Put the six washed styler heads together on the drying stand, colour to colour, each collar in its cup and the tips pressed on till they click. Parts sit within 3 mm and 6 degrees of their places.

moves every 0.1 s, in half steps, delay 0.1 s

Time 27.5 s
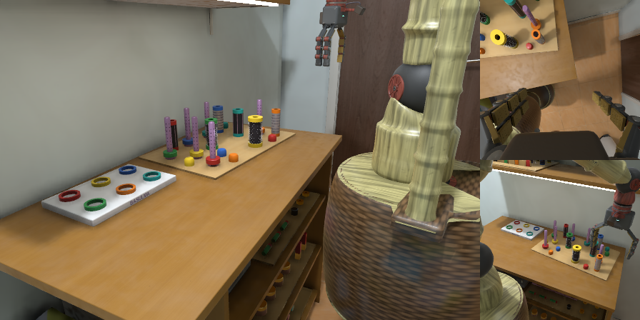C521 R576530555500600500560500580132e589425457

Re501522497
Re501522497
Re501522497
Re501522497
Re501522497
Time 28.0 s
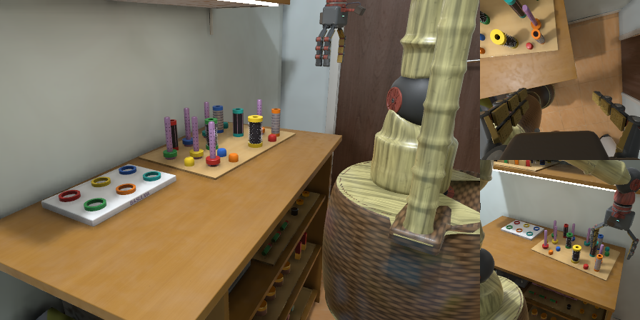C521 R576530555500600500560500580132e589430455

Re501522497
Re499522498
Re499522498
Re499522498
Re499522498
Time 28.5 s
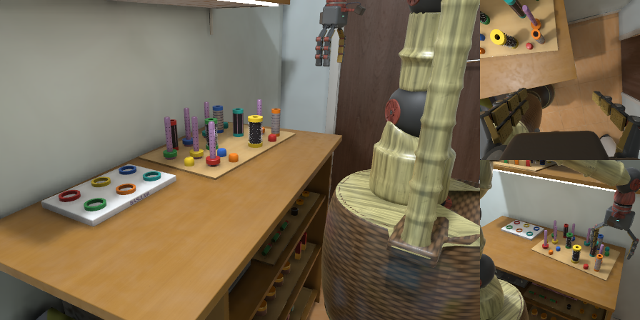C521 R576530555500600500560500580132e589436454

Re499522498
Re500522500
Re500520500
Re500520500
Re500520500
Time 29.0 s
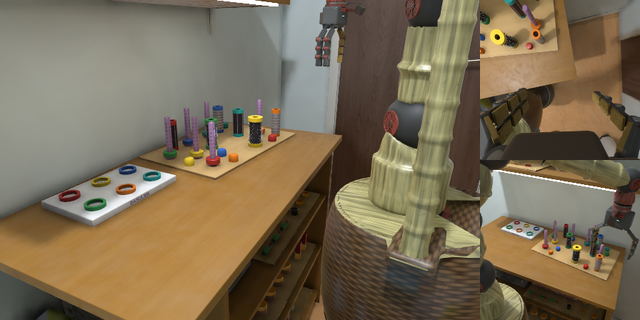C521 R576530555500600500560500580132e589441453

R501498497e500520500
Re500520500
Re500520500
Re500520500
Re500520500
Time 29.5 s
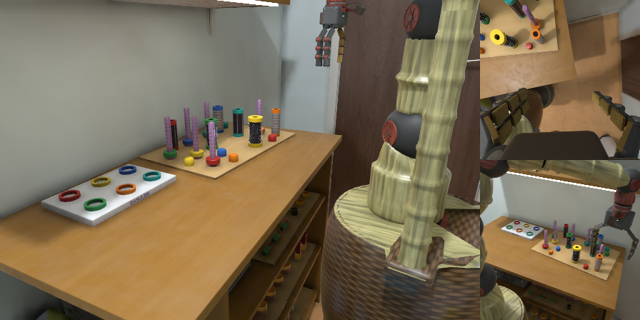C521 R576530555500600500560500580132e590446452

Re500520500
Re500520500
R499498498e500520500
Re498520501
Re501518502
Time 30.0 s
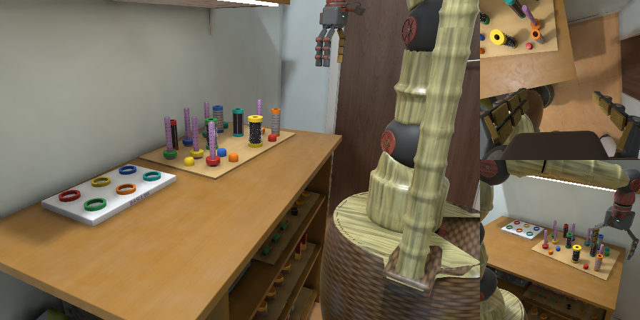C521 R576530555500600500560500580132e590451451

Re501512502
hold
hold
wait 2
R489492500501498502460
R473484503503496503460
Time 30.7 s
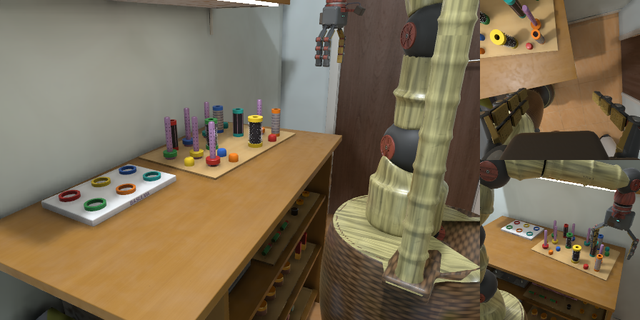C521 R576530555500600500560500580132e590453451

R445474499506492508460
R421470492510488513500
R405472479512486519500
R397476467513486521460
R398484454513486525460
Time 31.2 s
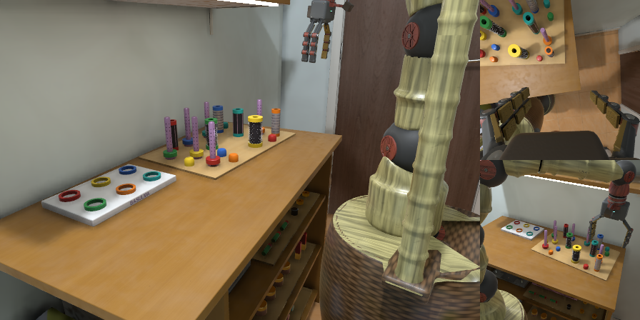C521 R561525554492599506554499584121e588453448

R403492445513488525460
R410502436513488525460
R415510427513490525460
R421516420512490528460
R426520416511490526463
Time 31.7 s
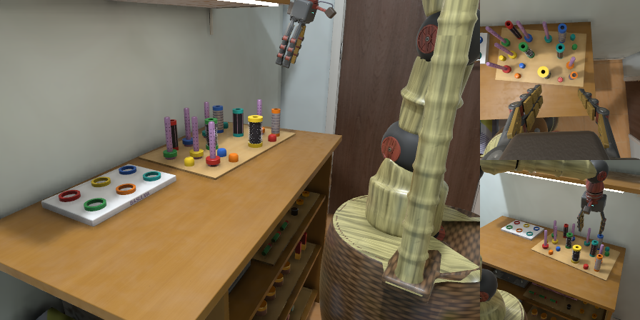C521 R537525540471595515544499590075e591451432

R430522417511490526500
R432526416509490527500
R432528416509490527500
R433530418509490527500
R431534418508490525500
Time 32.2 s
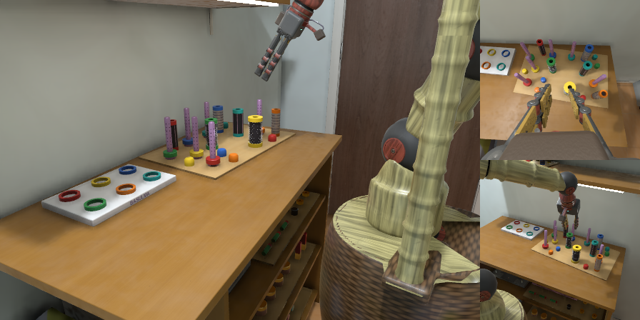C521 R518531520450584521537499593038e599454415

R431536423506490524500
R427540429505490522500
R426544433505490522500
R425546440503490518500
R428546448504490516500
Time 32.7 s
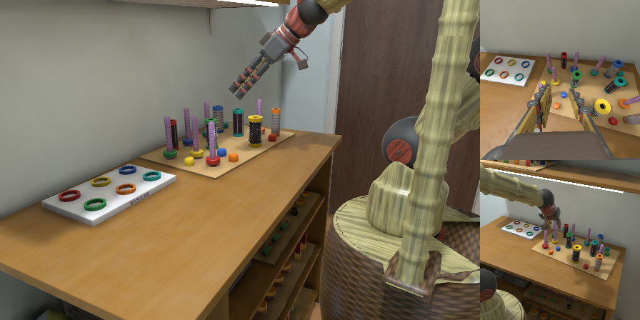C521 R499541501433572521530499595038e607458410

R437540459503492512500
R452534468501494508500
R470520480500496506500
R482512488
hold
